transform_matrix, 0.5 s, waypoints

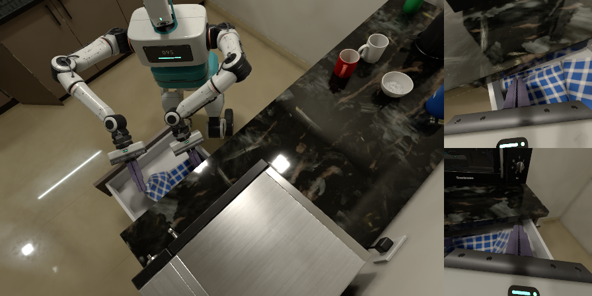R 714 -59 929, 78 33 -53, 39 -92 0, 2. L 611 146 832, 58 35 -73, 51 -86 0, 2. Camera 1028 339 1900, -44 -9 -89, -4 100 -9
right matrix: 0.487 0.393 0.780 0.714 0.211 -0.920 0.331 -0.059 0.848 0.003 -0.531 0.929; gripper: 0.002
left matrix: 0.628 0.515 0.584 0.611 0.379 -0.857 0.348 0.146 0.680 0.003 -0.733 0.832; gripper: 0.002

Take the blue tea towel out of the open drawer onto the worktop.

right matrix: 0.487 0.392 0.780 0.714 0.211 -0.920 0.331 -0.059 0.847 0.004 -0.531 0.933; gripper: 0.001
left matrix: 0.629 0.515 0.582 0.586 0.379 -0.857 0.349 0.112 0.679 0.001 -0.734 0.865; gripper: 0.001
